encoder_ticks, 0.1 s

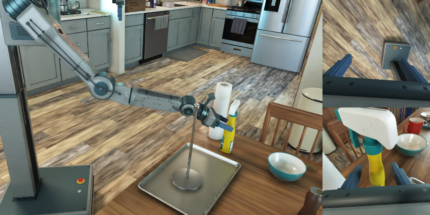R joints 41 11 40 20 -17 -12, 891 -393 143, 90 -8 -42, -9 -100 0, 67. L joints -16 144 122 132 -49 24, 451 378 470, 0 0 -100, 0 -100 0, 110. Torso joints 852. Camera 379 -1378 728, 18 88 -44, 98 -17 6
2519,2177,2505,2276,1851,1909,67,1861,3689,3437,3551,1489,2323,110,852

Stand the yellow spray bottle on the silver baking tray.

2555,2173,2430,2325,1886,1850,30,1861,3689,3437,3552,1489,2323,110,852
